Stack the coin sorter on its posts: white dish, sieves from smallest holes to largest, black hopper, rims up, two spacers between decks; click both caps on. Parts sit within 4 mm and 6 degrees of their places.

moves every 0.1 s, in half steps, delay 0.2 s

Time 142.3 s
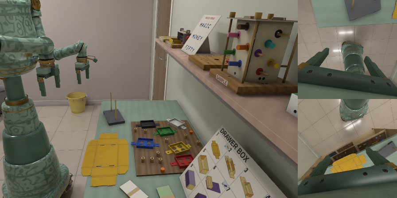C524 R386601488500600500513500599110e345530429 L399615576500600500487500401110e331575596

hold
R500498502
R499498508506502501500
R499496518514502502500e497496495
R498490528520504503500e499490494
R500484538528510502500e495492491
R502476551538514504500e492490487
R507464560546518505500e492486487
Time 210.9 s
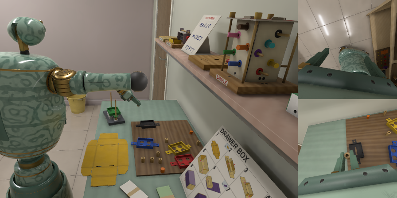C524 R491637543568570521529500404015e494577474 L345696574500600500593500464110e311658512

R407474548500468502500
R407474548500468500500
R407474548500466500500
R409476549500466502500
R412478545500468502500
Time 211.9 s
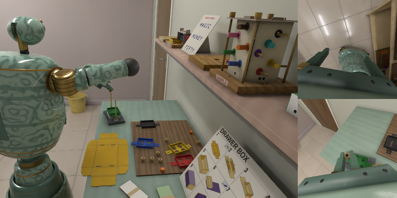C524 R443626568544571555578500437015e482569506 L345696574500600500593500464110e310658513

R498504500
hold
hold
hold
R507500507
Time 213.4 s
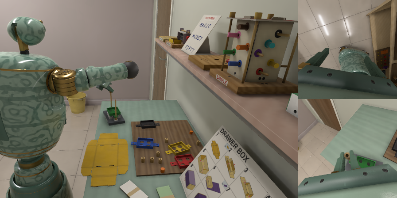C524 R444631574543570557580500440015e481574508 L345696574500600500593500464110e311658512

hold
R500502500
R500512500
R498528500
R498546500
R500560498
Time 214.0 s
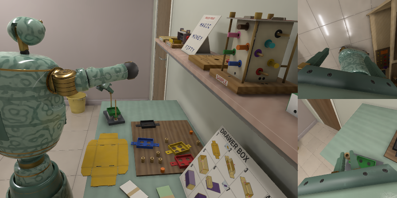C524 R444633574543571557580500440015e481575508 L345696574500600500593500464110e311658512

R500568498
R500574498
R500568500
R498556500
R498538498
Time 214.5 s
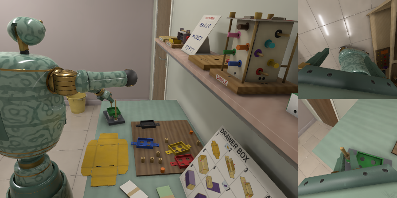C524 R444651574542571557580500440015e480586510 L345696574500600500593500464110e311658512

R500524498500500502510
R500510500500500502505
R500502500
hold
hold
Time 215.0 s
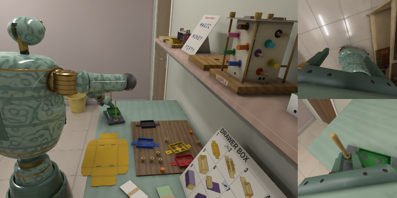C524 R443659574542571557580501440020e479592510 L345696574500600500593500464110e311658512

hold
R493486493
R486472484
R482460473500500498503
R485452465
R501452466500502500500e512468486
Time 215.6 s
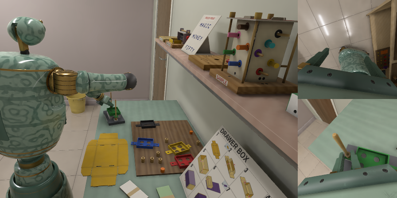C524 R442656573542571557580501440020e479590510 L345696574500600500593500464110e311658512

R521456469500504500500
R547454471500508500500
R568450468500510500500
R578446466500510500500
R581446464500510500503
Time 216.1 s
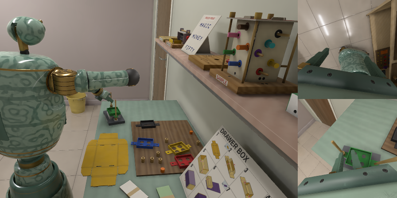C524 R446644564544571556578500438023e484583503 L345696574500600500593500464110e311658513

R583446464500510500500
R583446464500510500500
R583450460500512498500
R586456457500512498500
R587470451500512500500
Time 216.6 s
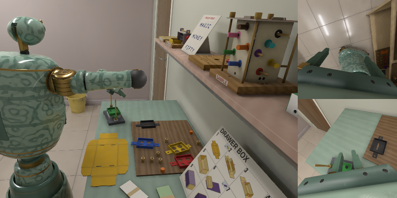C524 R468629554548571551572501431026e493576477 L345696574500600500593500464110e311658513

R586482445500514500503
R585496438500514498500
R581508436500512498504
R575522433500512500500
R570534430500514500500
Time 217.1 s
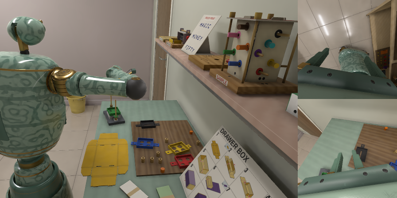C524 R492622540554571545564501423029e492579449 L345696574500600500593500464110e311658513

R566544429498512498500e468518430
R561550431498512498504e469520437 Le504502499
R559552432500512500500e466514444
R557552432500512500500e471508451
R558554430500512500500e474506458
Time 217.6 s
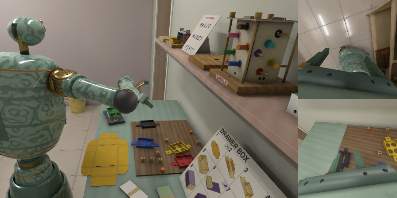C524 R511632521560571538554500416035e485584428 L345696574500600500593500464110e311659512

R559554432500510500503e476508462
R557552432500510500500e478506470
R555552434500512500500e485506479
R547550445500510500500
R535548457500506500500
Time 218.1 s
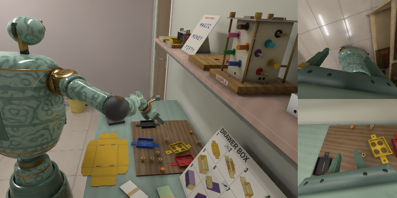C524 R528647502563571532545500411038e477586417 L345696574500600500593500464110e311658512

R521538471500504500500
R510526487
R503516496
R500506500
hold
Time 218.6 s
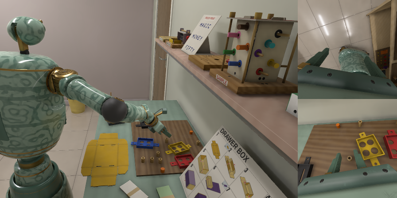C524 R536659492565571529540500408038e477587416 L345696574500600500593500464110e311658512

R500500500
hold
hold
R498508500500502498493
R498518500500502498489
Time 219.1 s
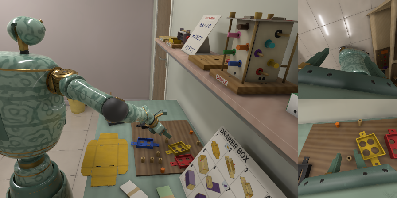C524 R536660492565571529540500408038e477587417 L345696574500600500593500464110e311658512

R500528500e515494519
R500532500e518488525
R500526500e517490521
R500516500
R498508500
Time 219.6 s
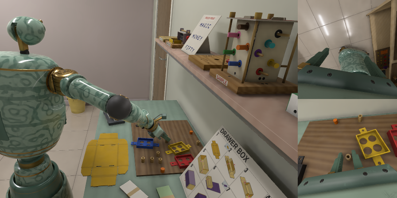C524 R536667492565570528539500408027e480586420 L345696574500600500593500464110e311658512

R500502500
hold
R500498500500500500473
R498498500
hold
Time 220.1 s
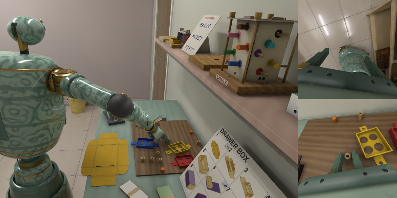C524 R536669492565570528539500408026e481586422 L345696574500600500593500464110e311658512

hold
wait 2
R500492498
R500480500e499492494
R498462502e495482491 Le502500498
R493448505e490486486
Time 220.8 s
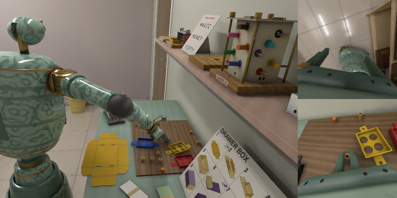C524 R536668492565570528539500408016e481586422 L345696574500600500593500464110e311658512

R481444517498502500500
R469444532500504500500
R452450545500506500500
R440452557500506500500
R435452565500506500500
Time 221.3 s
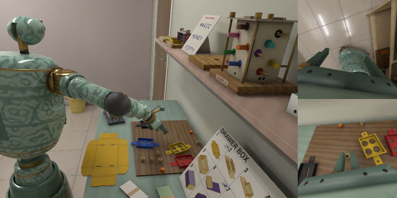C524 R532655496566570527538500408016e479582419 L345696574500600500593500464110e311658512

R433452564500508500500
R433452564500508500500
R433452564500508500500
R431452564500508500500
R429452564500506500500
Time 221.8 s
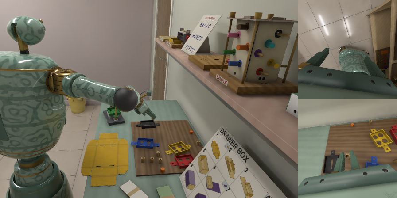C524 R515642513567570523532500405016e486582431 L345696574500600500593500464110e311658512

R426456561500506500500
R422460557500508500500e518480616
R417464552500508500500e509464621
R412468547500508500500e496454627
R405476540498508500500
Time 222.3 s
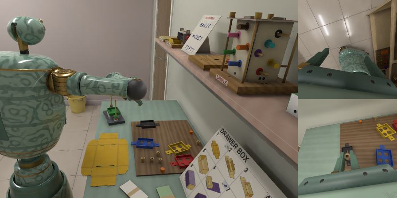C524 R494630530568571518526500403016e494580458 L345696574500600500593500464110e311658512

R402482533498508500500
R401490525500510502500
R401498515500510502500
R411506510500508502500
R428512507500506502500
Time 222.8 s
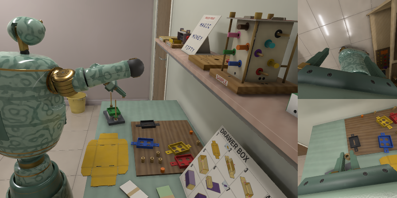C524 R471623540570570514520500402016e487564493 L345696574500600500593500464110e311658512

R455518505
R477520503
R490516498
hold
R500502500
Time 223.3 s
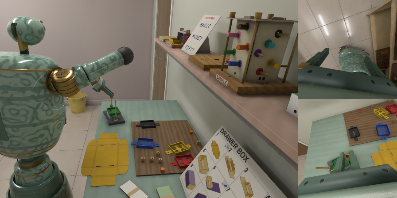C524 R452627542571570510515500401016e474557512 L345696574500600500593500464110e311658512

hold
hold
hold
R510498502
R522498501
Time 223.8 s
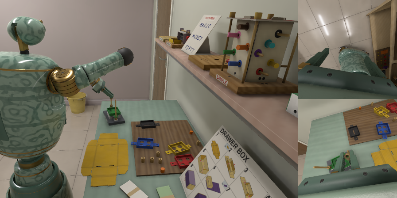C524 R452628542570570510515500401016e474558513 L345696574500600500593500464110e311658512

R530500503
R528504504
R518506503
R506508499e505514497
R500510498e502518502
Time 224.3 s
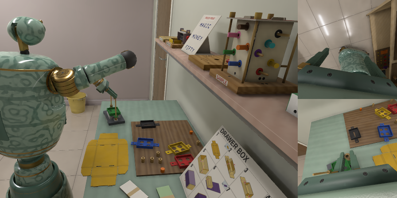C524 R458628543570570510514500401016e479561508 L345696574500600500593500464110e311658512

R500512500e499512504
R500510500e497504504
Re500502502 Le500500500
hold
hold
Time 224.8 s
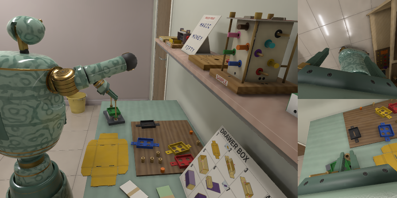C524 R458631543570570510515500401016e479564508 L345695574500600500593500463110e310657512

R500510500
R500526500
R500546500
R500562500
R500572500e500562510
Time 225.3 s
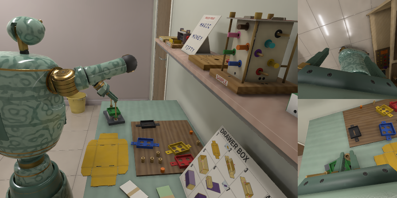C524 R458635543570570510515500401016e480566509 L345696574500600500593500464110e311658512

R500574500e497570508
R500568500
R500556500
R500540500
R498524500500500500510
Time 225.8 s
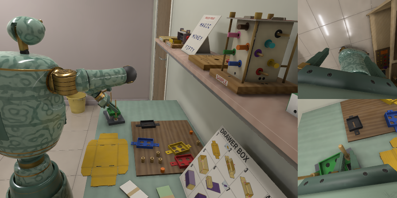C524 R458654543570570510514500401016e479582512 L345696574500600500593500464110e311658512

R500510500500500500505
R500502498
hold
hold
hold
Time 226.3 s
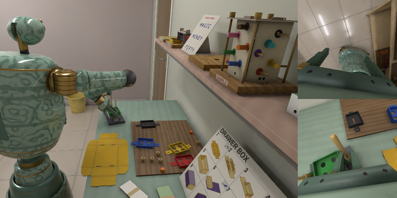C524 R458659543570570510515500401021e478587512 L345696574500600500593500464110e311658512

R490486498
R480474497
R469462493
R461456490500502500503
R470464483500504500500
R485478477500506500500
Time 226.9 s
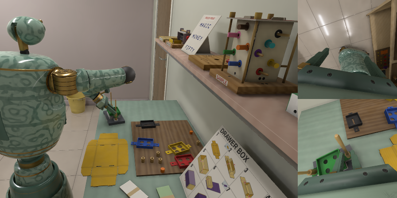C524 R454654542570570511515500401021e476582515 L345696574500600500593500464110e311658512

R502490464500512500500
R518496450500518500505
R536500437500522500500e528494466
R552502427500528500507e543498446
R567504423498532500500e552500427
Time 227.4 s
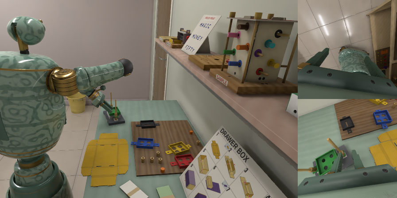C524 R452649534571570505506501400029e474573517 L345696574500600500593500464110e311658512

R574504427498532500506e555504409
R578504431500530500500e553508395
R581504434500530498507e546510388
R583506436500530498500e537516380
R583504438500530500507e526528371
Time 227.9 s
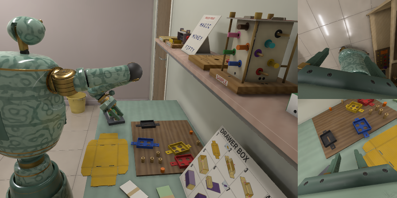C524 R470650514569571485478500402042e488574495 L345696574500600500593500464110e311658512

R585504436500530500500e514528373
R585504436498530498506e502530387
R585502438498530498500
R587504437500530498507
R585504438500530498500
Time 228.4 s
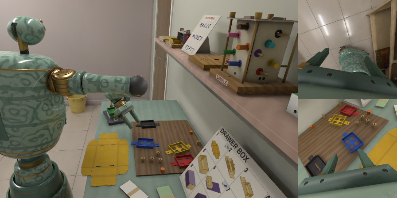C524 R493651497561571465451500413062e494581461 L345696574500600500593500464110e311658512

R585502438500530498507
R585504438500528498500
R585504438500528500506
R585502438498530500500
R584502440500530498507
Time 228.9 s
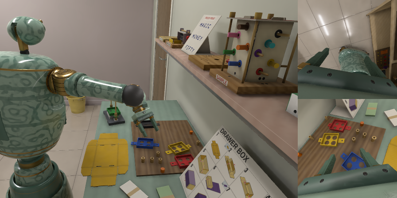C524 R516653480549571449428500431076e490583442 L345696574500600500593500464110e311658512

R584504440500528498500
R584504440500528498507
R584502440500528498500
R582504442500528500504
R571510450500524500500
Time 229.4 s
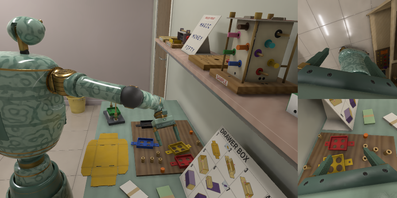C524 R539654463532570437411500454096e490583440 L345696574500600500593500464110e311658512

R557516462500518498500
R536518477500510498500
R518518491500504498500
R506514499
R502506500
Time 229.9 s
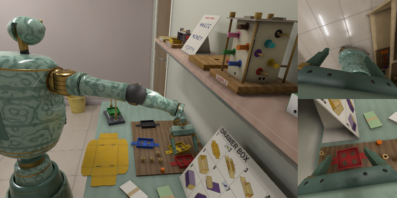C524 R555658450518570431403500474100e493585451 L345696574500600500593500464110e311658512

R502502500500500500500
R500500500
hold
hold
R500510500500500500497
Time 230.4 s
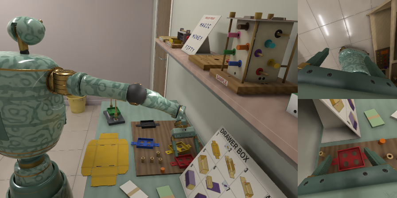C524 R556660450518570431403500475100e493586453 L345696574500600500593500464110e311658512

R498522498500500500496
R498530498
R498532500500500500497
R498528502
R500520500500500500497
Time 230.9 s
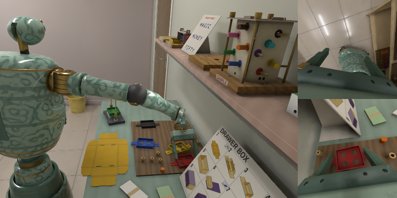C524 R556665449518570431403500475096e493587456 L345696574500600500593500464110e311658512

R500510500
R498502498500500500497
hold
R500498500
hold
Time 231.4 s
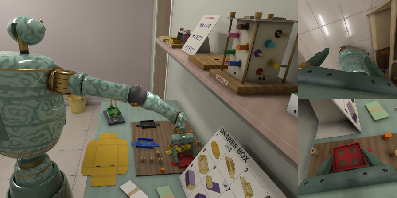C524 R556670450518570431403500475088e493590459 L345696574500600500593500464110e311658512

hold
hold
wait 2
R500492500
R498480500
R498464502500498500500
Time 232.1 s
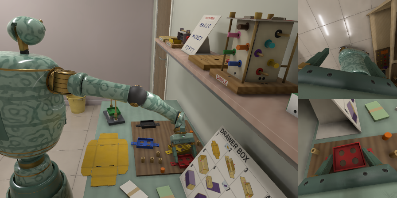C524 R556669450518570431403499475088e493590459 L345696574500600500593500464110e311658512

R495450507500496500500
R487448520500494500500
R476454535500488500500
R463460553500480500500
R455466570500474500500
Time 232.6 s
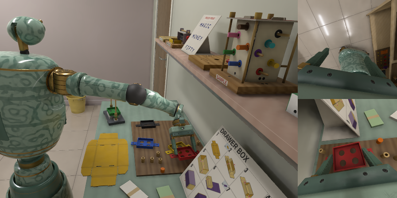C524 R554658453521570432404500470088e493585451 L345696574500600500593500464110e311658512

R449468579498470500500
R447468583498470500500
R446466585500470500500
R444466584500470502500
R444468584500470502500
